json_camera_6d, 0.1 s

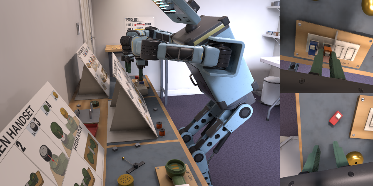R -82 -157 1613, 3 94 34, 42 29 -86, 30. L 6 -101 1460, 3 94 34, -12 -34 93, 15. Base. Camera 460, -3 -94 -34
{"right": {"position": [-0.082, -0.157, 1.613], "rotation": [0.906, -0.169, 0.388, 0.422, 0.292, -0.859], "gripper": 0.030}, "left": {"position": [0.006, -0.101, 1.460], "rotation": [-0.992, 0.066, -0.103, -0.120, -0.338, 0.933], "gripper": 0.015}, "base": [0.000, 0.000, 0.000]}

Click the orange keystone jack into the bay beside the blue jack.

{"right": {"position": [-0.082, -0.156, 1.613], "rotation": [0.906, -0.170, 0.387, 0.421, 0.291, -0.859], "gripper": 0.030}, "left": {"position": [0.006, -0.096, 1.461], "rotation": [-0.992, 0.067, -0.105, -0.122, -0.340, 0.932], "gripper": 0.000}, "base": [0.000, 0.000, 0.000]}
